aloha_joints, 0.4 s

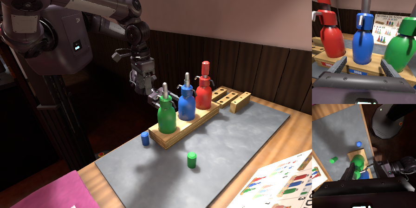R joints 128 39 -125 113 -70 22 126, 449 -180 264, 0 0 -100, -55 83 0, 56. L joints 63 23 -124 89 46 -34 -111, 553 -59 105, 82 -53 -23, -54 -84 0, 104. Torso joints 785. Base. Camera 583 -803 585, -13 84 -53, 99 10 -8
[1.107, 0.401, -2.171, 1.562, 0.795, -0.589, -1.930, 0.95, 2.231, 0.676, -2.181, 1.976, -1.218, 0.387, 2.199, 0.51, 0.785, 0.000, 0.000, 0.000]

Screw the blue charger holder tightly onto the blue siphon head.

[1.115, 0.418, -2.161, 1.596, 0.818, -0.615, -1.952, 0.95, 2.176, 0.733, -2.243, 2.006, -1.166, 0.292, 2.030, 0.51, 0.785, 0.000, 0.000, 0.000]
